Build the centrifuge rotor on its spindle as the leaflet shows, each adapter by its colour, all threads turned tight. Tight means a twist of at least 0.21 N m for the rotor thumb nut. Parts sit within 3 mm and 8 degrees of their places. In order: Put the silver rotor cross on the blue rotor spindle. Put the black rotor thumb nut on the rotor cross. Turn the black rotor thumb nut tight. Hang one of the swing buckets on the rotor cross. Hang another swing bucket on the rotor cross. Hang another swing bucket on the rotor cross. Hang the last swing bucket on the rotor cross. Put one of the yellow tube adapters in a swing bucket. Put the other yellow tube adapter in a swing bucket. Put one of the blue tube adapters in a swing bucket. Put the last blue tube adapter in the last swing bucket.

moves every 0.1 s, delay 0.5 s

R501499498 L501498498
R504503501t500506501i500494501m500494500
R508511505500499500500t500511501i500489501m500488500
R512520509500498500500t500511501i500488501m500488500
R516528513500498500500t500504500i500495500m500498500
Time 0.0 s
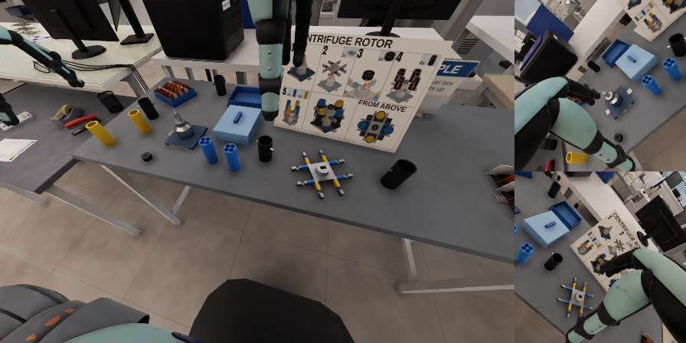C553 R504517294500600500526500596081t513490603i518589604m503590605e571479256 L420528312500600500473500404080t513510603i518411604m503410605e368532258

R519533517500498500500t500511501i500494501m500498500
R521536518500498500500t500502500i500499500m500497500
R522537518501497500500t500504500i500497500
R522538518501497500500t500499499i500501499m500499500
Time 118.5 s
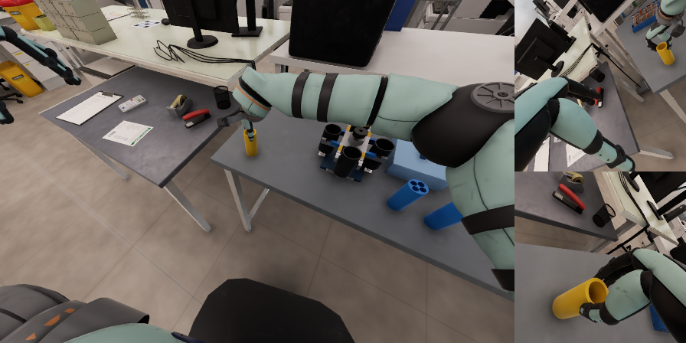C554 R489586353500600500479500598031t513518604i517562605m503561605e557533290 L420527311500600500473500404080t513510603i518411604m503410605e368532258

R536474484t500515497
R540476482t501519495i499488497e539489489
R541478482t501521495i499487497m500493498e540491486
R542479482t502522494
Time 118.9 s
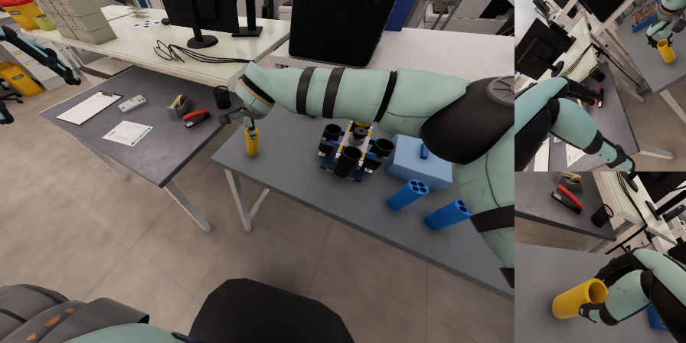C554 R492581352500600500479500598031t513517604i518561605m503561605e562529289 L420527311500600500473500404080t513510603i518411604m503410605e368532258

R542479482t502525493i499484496m500491497
R542479482t503526492i499483495
R542481481
R543482481
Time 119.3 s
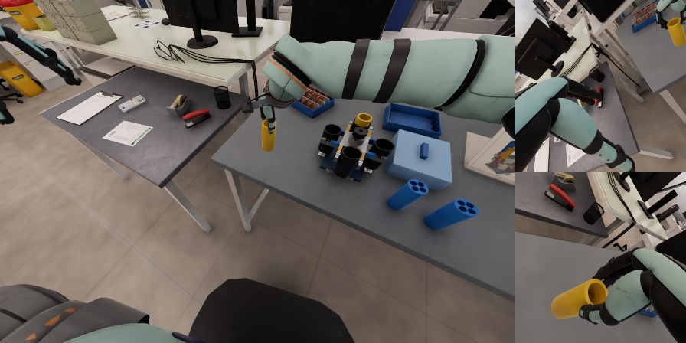C554 R509570345500600501479499598032t512517604i518561605m503561606e580523284 L420527311500600500473500404080t513510603i518411604m503410605e368532258

R543482481
R543483481
R540487482t503524493i498485496
R535490485
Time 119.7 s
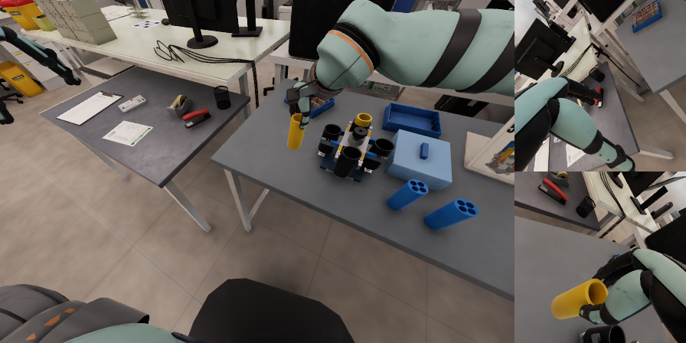C554 R527562337500600501479499598031t512517604i519560605m503561605e596518274 L420527311500600500473500404080t513510603i518411604m503410605e368532258

R527496489t503522494i499486496m501492497
R518502492t502522494
R509502495
hold
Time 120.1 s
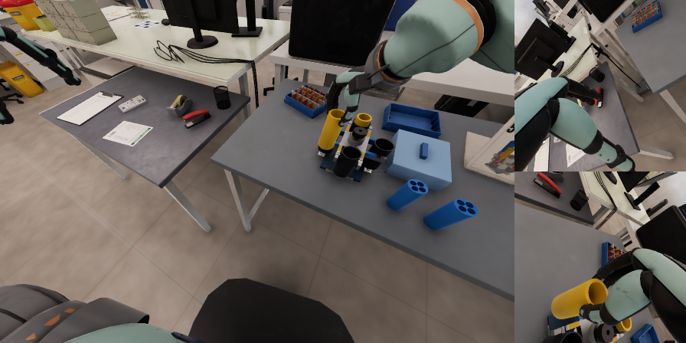C554 R544556330500600501479499598031t512517604i519561605m503561605e610516260 L420527311500600500473500404080t513510603i518411604m503410605e367532258

Rt502524493i499485496
hold
R500499499
R500503499
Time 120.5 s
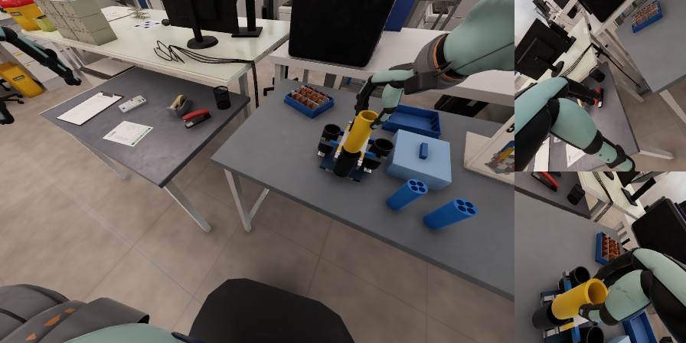C554 R554555326500600500479500598031t513517604i518561605m503561605e615517254 L420527311500600500473500404080t513510603i518411604m503410605e367532258

R500507499501500499500
R500509499
R500510499
R501513499
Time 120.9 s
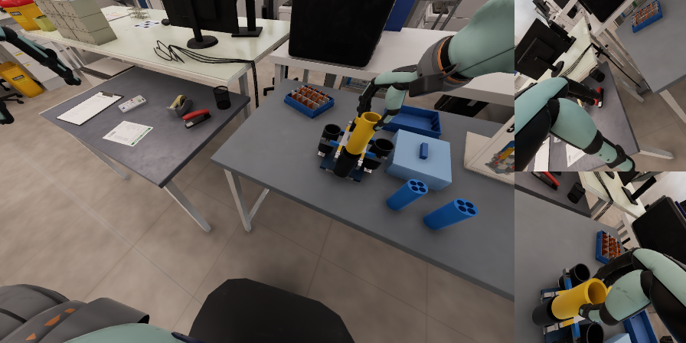C554 R554556326500600500479500598031t513517604i519561605m503561605e615517254 L420527311500600500473500404080t513510603i518411604m503410605e367532258

R501518498
R500522498
R500524499
R501523499
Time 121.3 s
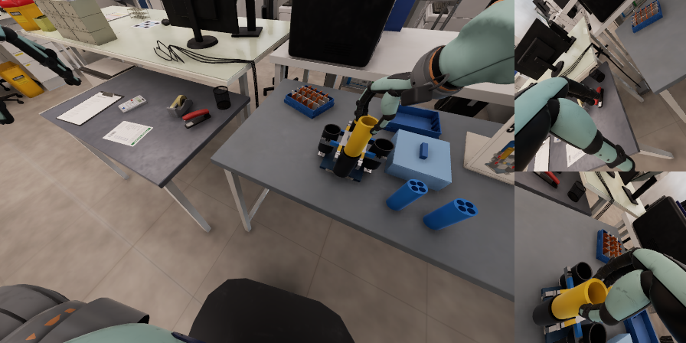C554 R553559326501600501479500598031t513517604i519561605m503561605e615518254 L420527311500600500473500404080t513510603i518411604m503410605e367532258

R501519499
R500513498
R500509498
R501504499
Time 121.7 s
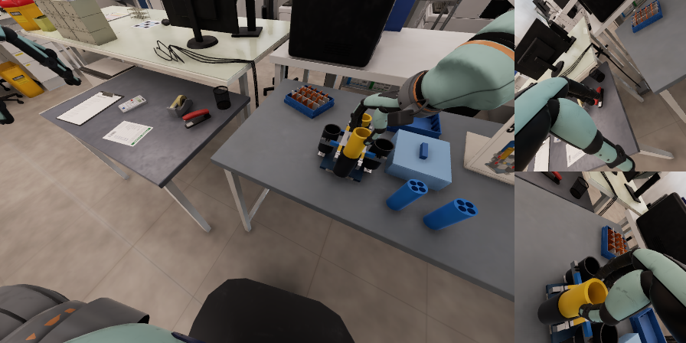C554 R553569326501600501479500598031t513517604i519561605m503561605e616523256 L420527311500600500473500404080t513510603i518411604m503410605e367532258

hold
hold
Rt501519495i499488497m500494498
R500498499t500506499i499496499m500498499
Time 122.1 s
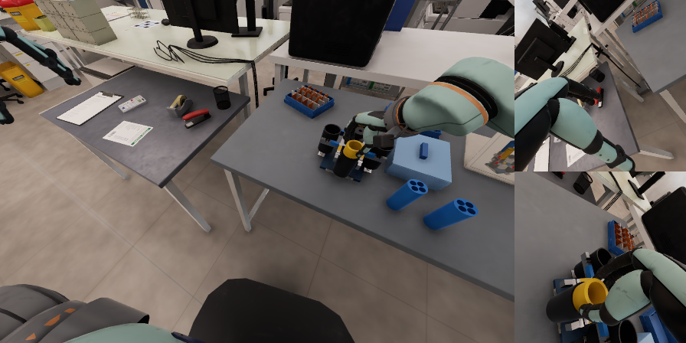C554 R553577326501600501479500598031t513517604i519561605m503561605e616526256 L420527311500600500473500404080t513510603i518411604m503410605e367532258

Rt500499500i500501500m500501500
Rt500499500i500501500m500501500
Rt500499500i500502500m500502500
Rt500498500i500502500m500503500
Rt500494500i500506500m500506500
Rt500494500i500506500m500506500
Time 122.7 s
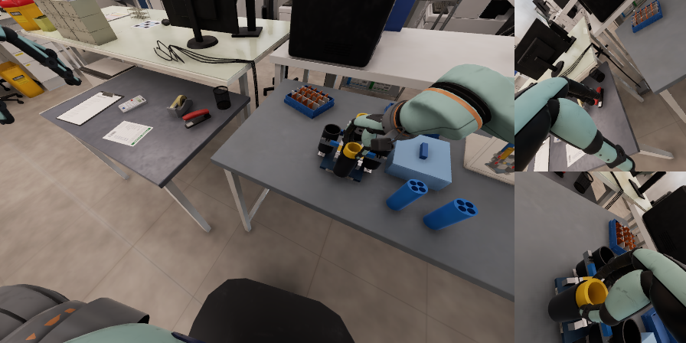C554 R553577326501600501479500598035t513515605i519562605m503562605e616526256 L420527311500600500473500404080t513510603i518411604m503410605e367532258

Rt500496500
Ri499502500
R502493497
R504485496
R512481490
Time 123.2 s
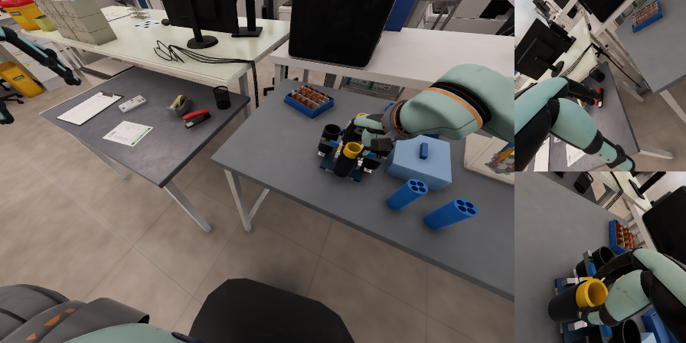C554 R553577326501600501479500598042t513512605i519566605m503566605e616526256 L420527311500600500473500404080t513510603i518411604m503410605e367532258

R521483483t500499500i500501500m500501500
R529489477t500497500i500503500m500503500
R534497473
R536504471499500501500
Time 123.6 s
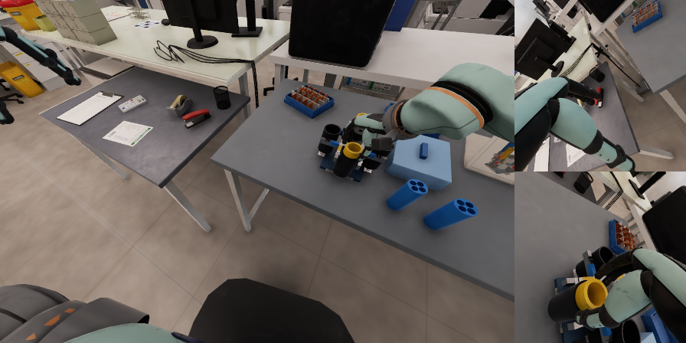C554 R554574325501600501479499598048t513509605i518569605m503569605e617525255 L420527311500600500473500404080t513510603i518411604m503410605e367532258

R536507472
R532508475
R528510478
R521510483
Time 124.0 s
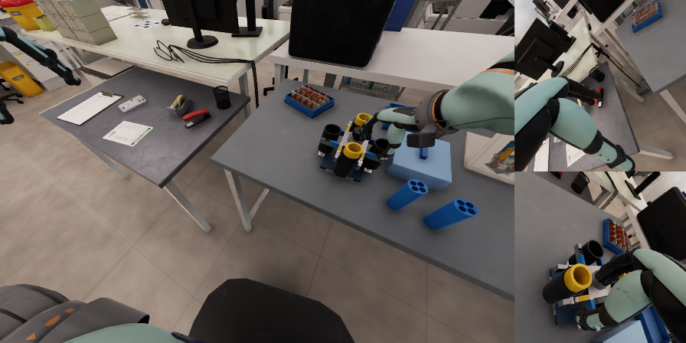C554 R564570318501600501479499598050t513508605i518571605m503571605e624523240 L420527311500600500473500404080t513510603i518411604m503410605e367532258

R513510489
R506507495
hold
R500499499
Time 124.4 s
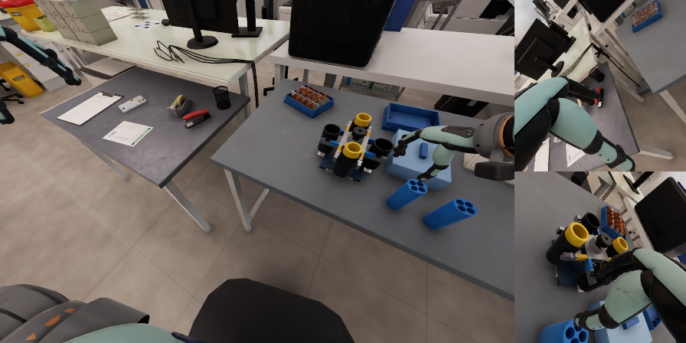C554 R578574307500600501479499598053t513506605i518572605m503572605e628524222 L420527311500600500473500404080t513510603i518411604m503410605e367532258

hold
hold
R500505498
R500513498t500501500i500499500m500499500
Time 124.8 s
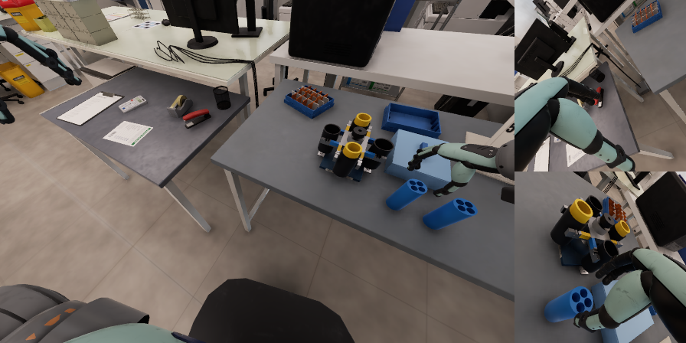C554 R583578303500600500479500598053t513506605i518572605m503572605e628524218 L420527311500600500473500404080t513510603i518411604m503410605e367532258

R500516499t500507500i500493500m500493500
R500516499t500512500i500488500m500488500
R500510499i500488500m500488500
Rt500502500i500499500m501500500
Rt501511498i500493499m501498500
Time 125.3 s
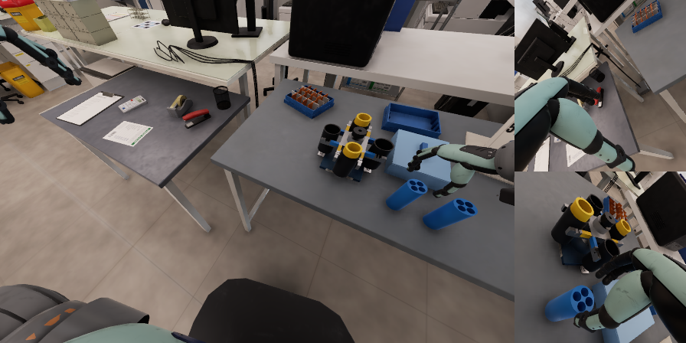C554 R584580303500600500479500598053t513506605i518572605m503572605e628525218 L420527311500600500473500404080t513510603i518411604m503410605e367532258

Rt502526493i499485496m501494498
R500499499t504536486i499476492m500487496
Ri499476492
Rt504535486i499474491m500486496
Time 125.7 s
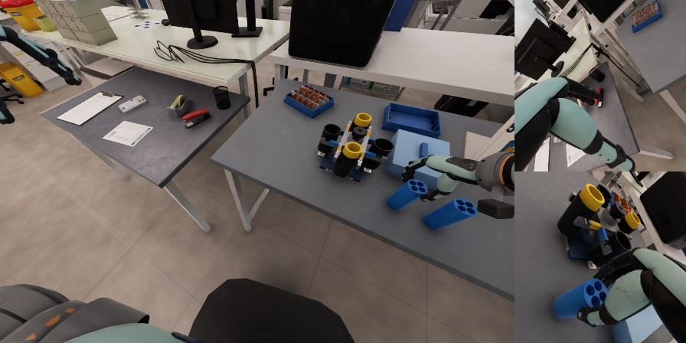C554 R584586303500600500479500598034t513515605i518562606m503562605e629526219 L420527311500600500473500404080t513510603i518411604m503410605e367532258

hold
Rt503533487i500475492m501487496
R500491499t503530489i501478494m501489497
R500481500t502525492i501482495m501491497
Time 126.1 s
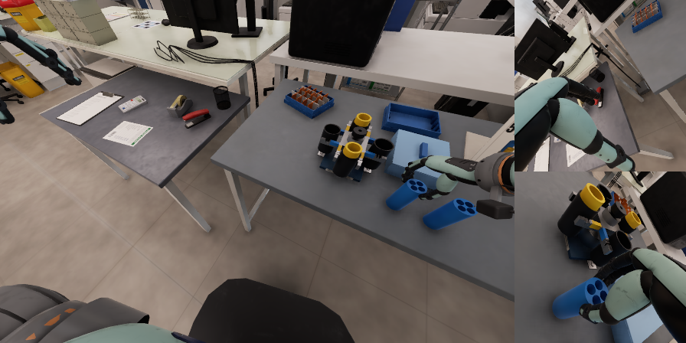C554 R584586303500600500479500598031t513518604i517562605m503562605e629526219 L420527311500600500473500404080t513510603i518411604m503410605e367532258

R499469503500501500500t501521494i499485496m500493498
R498460506500502500500t501517496i499487497m500494498
R496456513500504500500t501514497i499489498m500495499
R494456521500506500500e495490524
